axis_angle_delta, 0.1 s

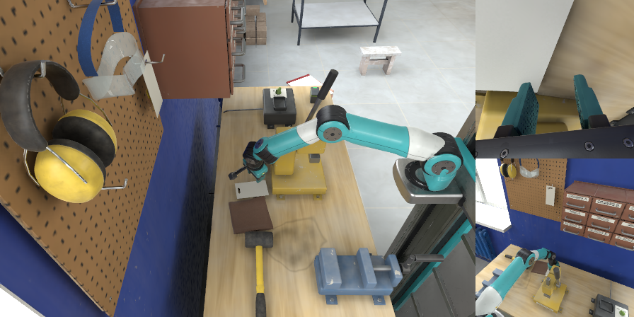R 794 -261 62, -5 -29 -96, 63 -75 19, 44. Camera 813 630 1090, 4 -69 -72, -100 -2 -4

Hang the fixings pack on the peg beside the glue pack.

position: -0.1 1.8 -0.2; rotation: 0.26 0.19 0.95 25.6
